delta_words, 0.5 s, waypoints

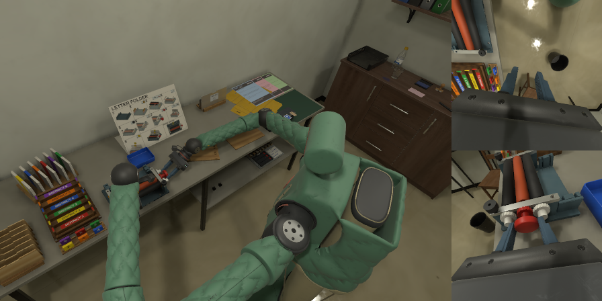R -214 1193 936, -66 52 -55, -64 0 77, 46. L -261 947 558, 1 100 -1, 47 -1 -88, 36. Base. Camera 2052, 7 72 69, 100 -9 0

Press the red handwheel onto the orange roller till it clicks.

R right 1 down 1 near 1 tipleft 1 close 10 L left 2 down 1 near 2 tipaway 0 B500500501
